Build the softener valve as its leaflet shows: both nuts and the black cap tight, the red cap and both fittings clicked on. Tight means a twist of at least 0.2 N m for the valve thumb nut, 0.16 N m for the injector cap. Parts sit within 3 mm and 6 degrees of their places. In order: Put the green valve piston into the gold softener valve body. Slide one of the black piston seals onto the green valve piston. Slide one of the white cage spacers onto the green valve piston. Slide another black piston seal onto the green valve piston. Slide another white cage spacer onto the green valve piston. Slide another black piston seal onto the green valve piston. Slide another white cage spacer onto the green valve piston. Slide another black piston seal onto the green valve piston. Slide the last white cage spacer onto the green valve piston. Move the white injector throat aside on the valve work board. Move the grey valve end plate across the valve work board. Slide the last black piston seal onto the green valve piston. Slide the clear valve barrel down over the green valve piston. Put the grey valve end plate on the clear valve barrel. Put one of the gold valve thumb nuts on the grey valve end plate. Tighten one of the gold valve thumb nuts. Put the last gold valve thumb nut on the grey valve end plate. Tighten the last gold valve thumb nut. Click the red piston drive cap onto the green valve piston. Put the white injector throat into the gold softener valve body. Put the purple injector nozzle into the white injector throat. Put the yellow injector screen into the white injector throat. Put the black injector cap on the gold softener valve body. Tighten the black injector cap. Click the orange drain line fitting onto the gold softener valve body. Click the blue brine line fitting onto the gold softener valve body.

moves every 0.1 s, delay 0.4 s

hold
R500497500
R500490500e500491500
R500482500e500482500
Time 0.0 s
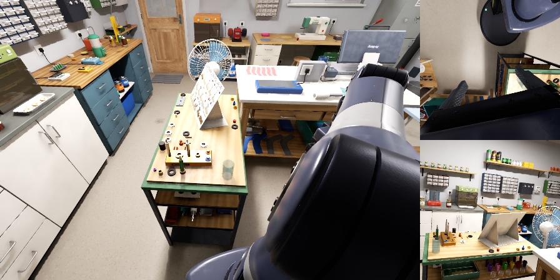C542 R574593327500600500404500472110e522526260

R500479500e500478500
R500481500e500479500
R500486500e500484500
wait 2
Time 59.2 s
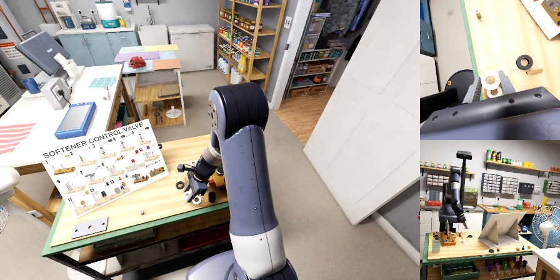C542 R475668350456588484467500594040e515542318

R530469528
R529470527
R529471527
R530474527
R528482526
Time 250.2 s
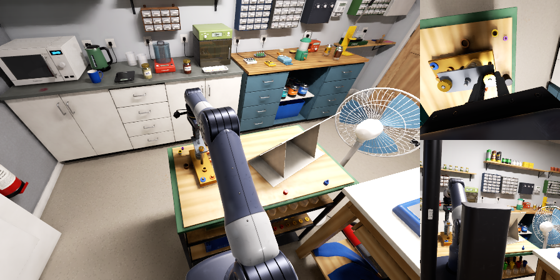C542 R477651421500600500474500597025e504571343

hold
hold
R501499499500518500500
R501499499500534500500
R501499499500539500500
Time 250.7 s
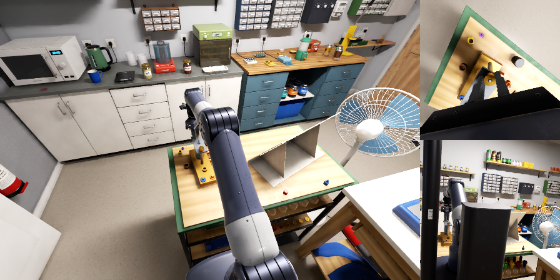C542 R477651421500600500540500592025e504571343

R501499499500538500500
R501499498500525500500
hold
R500499499
hold
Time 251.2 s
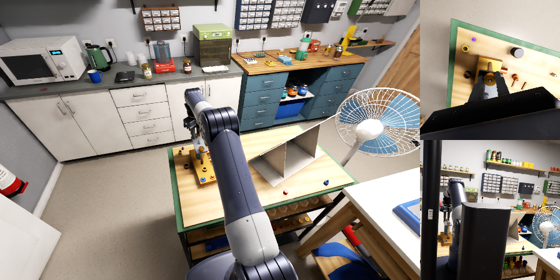C542 R477651421500600500577500564025e504571343

R500499499500500500515
R500499499500500500508
hold
hold
R502497498
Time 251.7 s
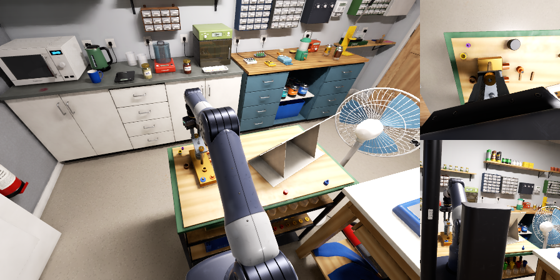C542 R477651421500600500585500553028e504571343

R507487490
R512477481500500500505
R518475471501500501500
R523480464502500501500
R525490460503500502500
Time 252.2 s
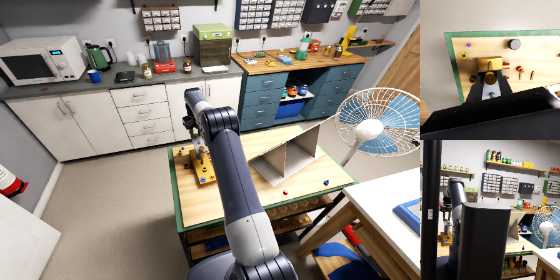C542 R478649419500600500585500553033e505568341

R527499458503500502500
R528506458503499502500
R527511458504499502500
R526512459504500503500
R526512459504500503500
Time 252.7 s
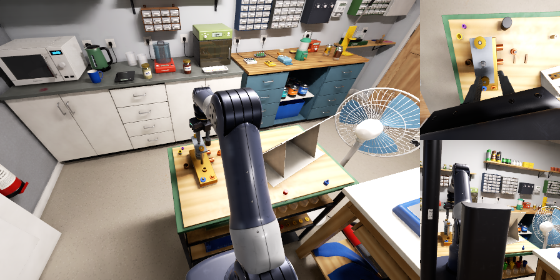C542 R490641401497600505585500553038e513546324

R528513459504499502500
R528513460504499502500
R530513464504500503500
R534514467504500503500
R538514473505499503500
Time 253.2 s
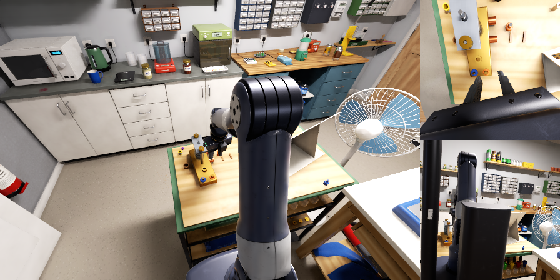C542 R506648379492599513584500554038e522535308

R541514479505499503500
R543515484504499503500
R545515489504499502500
R547514493505500502500
R546513496505499502500
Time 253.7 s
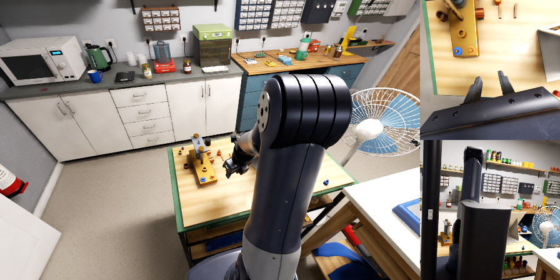C542 R525656364485597522584500555038e531531300

R548514499504499502500
R547514502504499502500
R548513503504499503500
R547513503504499503500
R548513503505500502500
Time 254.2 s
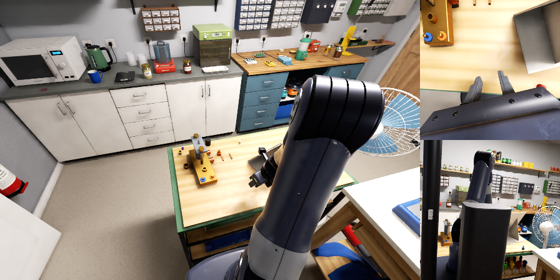C542 R551664361480594529583500556038e545535305

R546513503505500502500
R537512502503500502500
R528511501502500501500
R514506501502500500500
hold
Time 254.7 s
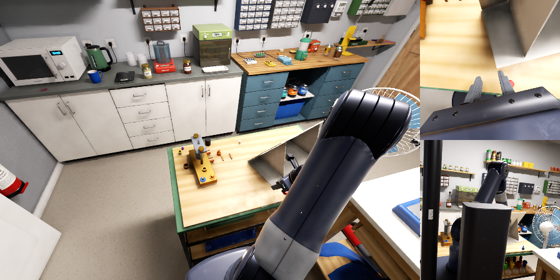C542 R577671363474589537582500557038e565545310

hold
hold
hold
hold
R499500500
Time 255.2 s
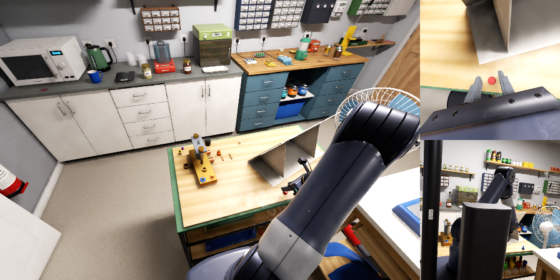C542 R584674364473588539582500557038e571549311

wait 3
R500508498
R500517497
R500518497
R500514498
R500508499
hold
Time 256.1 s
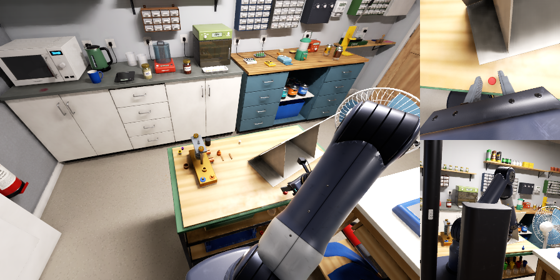C542 R584677363473588539582500557038e573551312

hold
R500500500500500500462
hold
hold
R499499500
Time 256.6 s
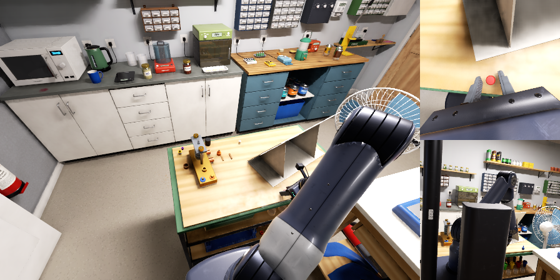C542 R585682363473588539582500557038e575554314

hold
hold
hold
hold
R492487499500497500500
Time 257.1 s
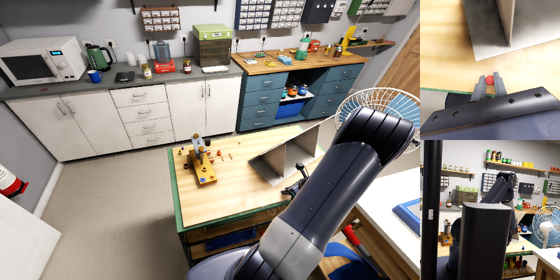C542 R584682363473588539582500557019e575554314

R482474498500494500500
R467474496500489500500
R454481495500484500500
R449484496500482500500
R449485496500482501500
R448485495500482501500
R448484495500482500500
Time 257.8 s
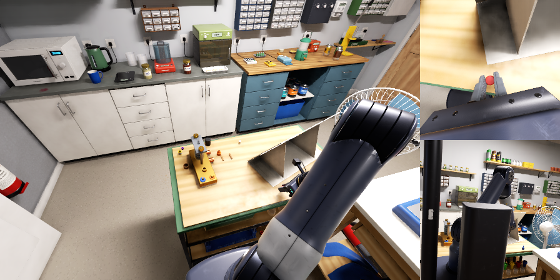C542 R574673362469588535575500567019e565545311

R449484496500482500500
R450484497500483501500
R453485503500483501500
R454484509500482501500
R458484515500482501500
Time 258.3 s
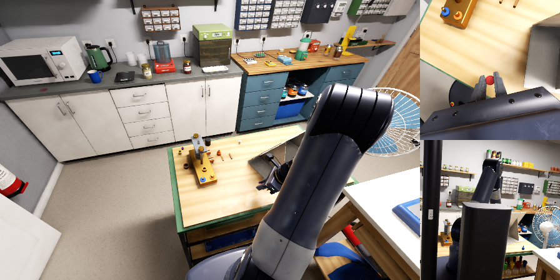C542 R546665359459589523548499588019e549538309

R461484520500482501500
R463485526500482501500
R464485531500482500500
R466484534500483500500
R469484536500483501500
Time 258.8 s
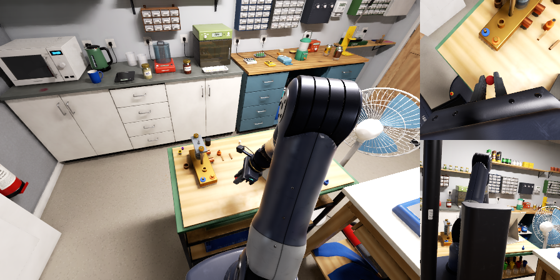C542 R520656363454588507515500599019e536536310

R471485537500484501500
R472486538500484501500
R472486539501484501500
R473486539501484501500
R473485538500484500500
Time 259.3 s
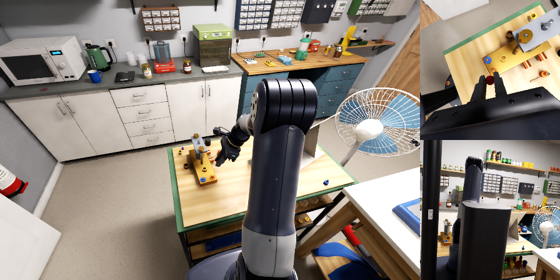C542 R501648380454588491481501598019e528543322

R473487538500484500500
R480498528501488501500
R487508518501492501500
R494508509
hold
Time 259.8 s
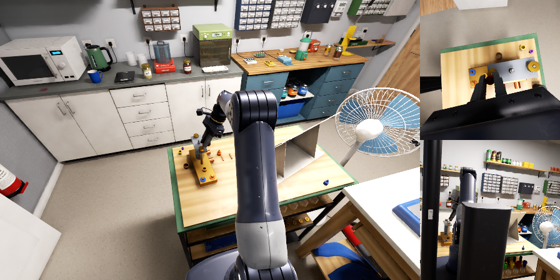C542 R485640401460588476452501588019e519560338

R501499499
hold
hold
hold
hold
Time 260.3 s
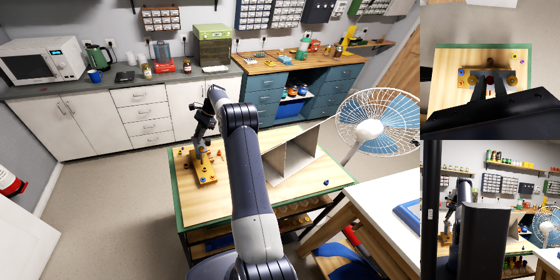C542 R479643408461588473443500582019e516568343

R502499499
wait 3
R501506499
R501511499
R501508500
R501502500
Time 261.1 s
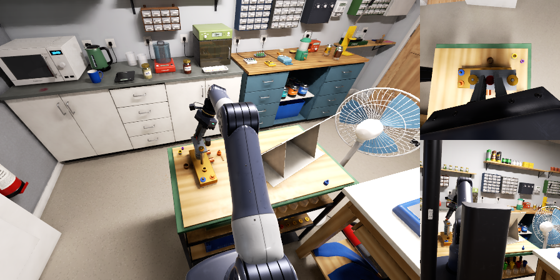C542 R480642408461588473443500582019e516567343

hold
hold
R501503499
R500506499
R500508499
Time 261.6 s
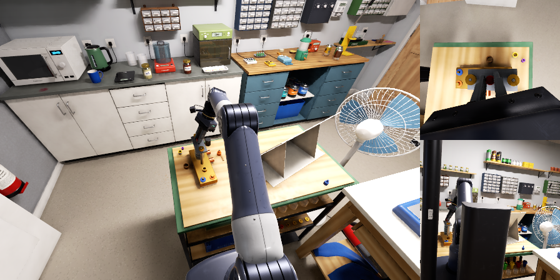C542 R480646408461588473443500582019e516569344

R501508499
R501509499
hold
hold
R500505499
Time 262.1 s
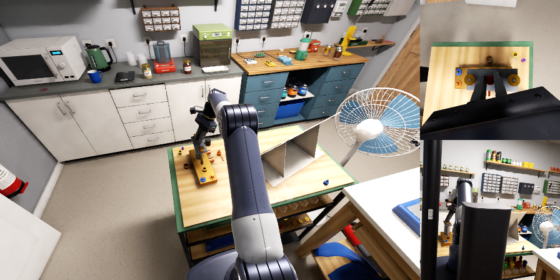C542 R480647409461588473443500582019e516570345

R500501499
R500497499
R500494499
R500494499
hold
hold
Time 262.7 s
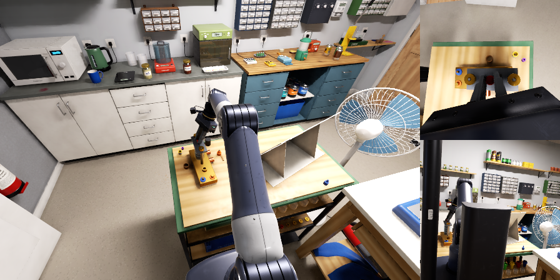C542 R480647409461588473443500582019e516569344

R500501499
R500504499
R501504499
R501502499500500500515
R501501499500500500508
hold
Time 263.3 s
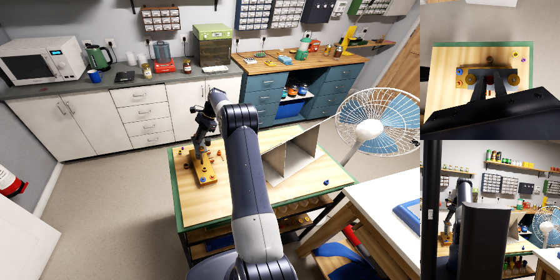C542 R480647408461588473443500582019e516569344

hold
R501497499
R502483499500498500500
R504471498500496500505
R509477495500491500500
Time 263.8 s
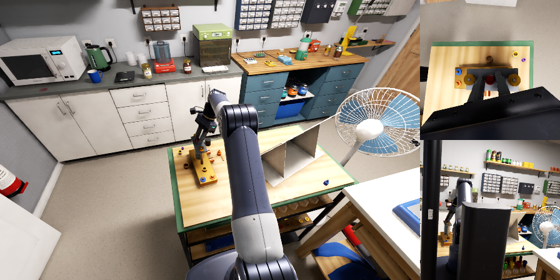C542 R480648408461588473443500582027e516569344

R515489493500485500500
R518500493500482500500
R517505493500482500500
R517507493500482500500
R518507493500482500500
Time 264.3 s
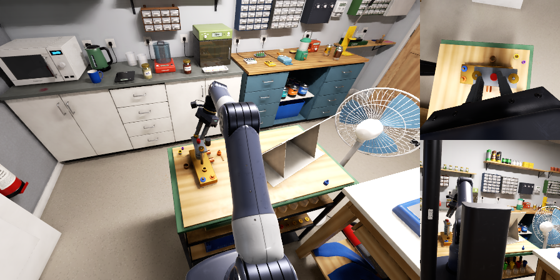C542 R484639407466588468432500574032e517568344

R517507493500482500500
R517506493500482500500
R518507493500482500500
R518507494500482500500
R518507497500482500500
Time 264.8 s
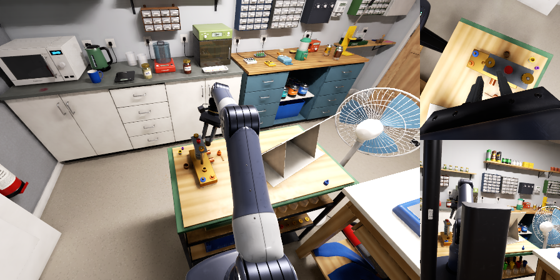C542 R493642404478588459411500546032e518572346

R517506499500482499500
R518506501500482499500
R517507502500482500500
R518507504500482500500
R518507505500482500500
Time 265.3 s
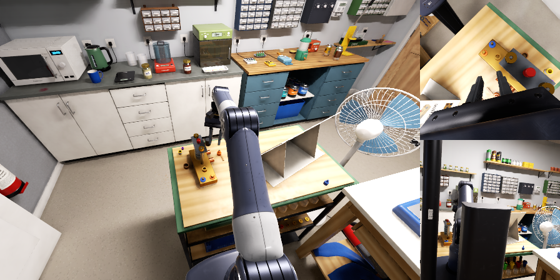C542 R503646402494588454401500513032e518575348

R518507506500482500500
R518506507500482500500
R518507508500483500500
R518507509500482500500
R517506509501482499500
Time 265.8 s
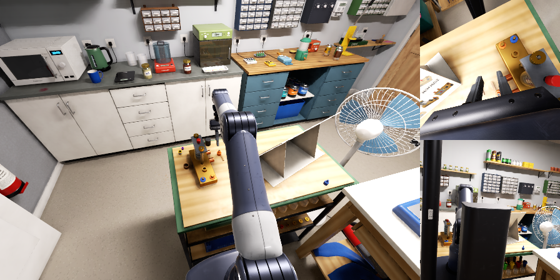C542 R513651405510588454402500478032e518580350

R517507508501482499500
R518507508500482500500
R519507509500482500500
R518506509500482500500
R517507509500482500500
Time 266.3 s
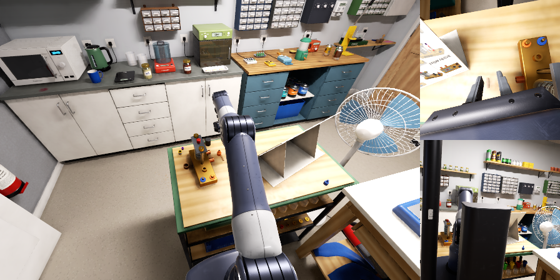C542 R522655411525588460415500447032e518584352

R516507510501482500500
R514506511501482500500
R512506513500482500500
R511507514500483500500
R510507515501482500500
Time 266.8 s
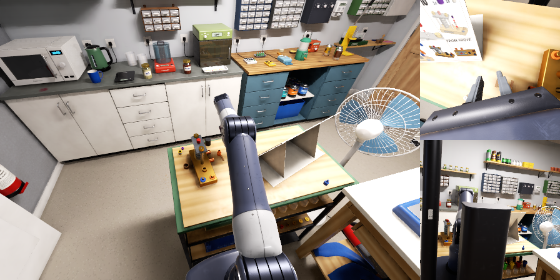C542 R532659416537588471438500421032e520584352

R508506515501482500500
R507506516500482500500
R507507517500482500500
R507507518501482500500
R506507517501482500500
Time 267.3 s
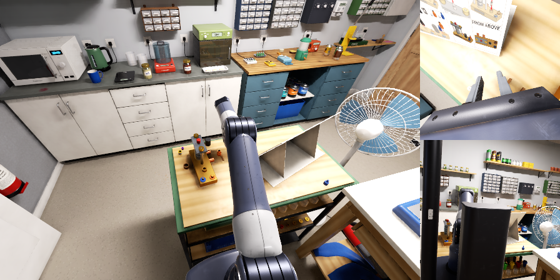C542 R537663425544588485469500405032e520586353

R505507518500482500500
R505506518500482500500
R505506518501482500500
R505506517501483500500
R504508515501485500500
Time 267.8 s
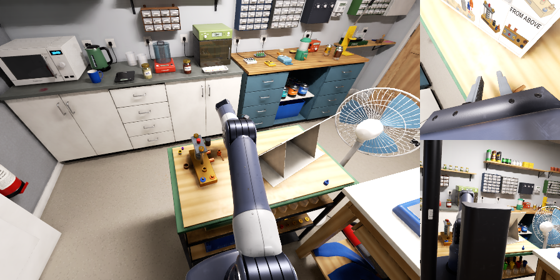C542 R540667435547588501503499400032e521589354

R503508511501489500500
R502504505500494500500
hold
hold
R500499499
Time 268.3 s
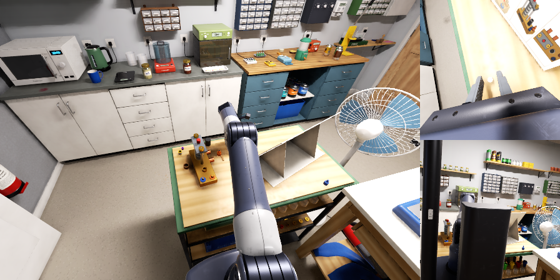C542 R542672444545588515531500405032e522592355

R500500499
R499508499
R498516499
R499518500
R500514500
R500508499
